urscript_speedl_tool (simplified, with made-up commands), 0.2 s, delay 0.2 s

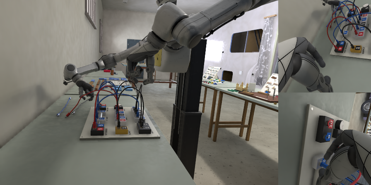R -324 299 1159, 32 65 -69, 71 32 63, 12, tips 16 31 122, 18 71 123, 7 47 80, -11 43 72. L 9 96 643, 0 100 0, 81 0 -59, 12, tips 16 -30 122, 18 -71 124, 7 -47 80, -11 -43 71. Base. Camera 400, 1 20 98, 100 -5 0

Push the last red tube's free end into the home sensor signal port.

right: speedl(in_tool([0.104, -0.114, 0.026, -0.18, 0.13, -0.96]), a=5)
right: rq_move(226)
right: set_thumb([0.000, 0.000, 0.000])
right: set_index([0.000, 0.000, 0.000])
right: set_middle([0.000, 0.000, 0.000])
right: set_ring([0.000, 0.000, 0.000])
left: speedl(in_tool([0.000, 0.000, 0.000, 0.00, 0.00, 0.00]), a=5)
left: rq_move(224)
left: set_thumb([0.000, 0.000, 0.000])
left: set_index([0.000, 0.000, 0.000])
left: set_middle([0.000, 0.000, 0.000])
left: set_ring([0.000, 0.000, 0.000])
set_base([0.000, 0.000, 0.00])
